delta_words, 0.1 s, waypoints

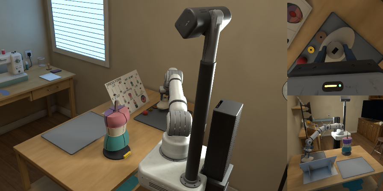R 204 870 1833, -6 94 34, 99 0 16, 50. Base. Camera 977, 2 42 91, 100 -4 0

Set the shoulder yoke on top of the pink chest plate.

R left 16 up 35 near 9 ccw 1 close 6 B500500500
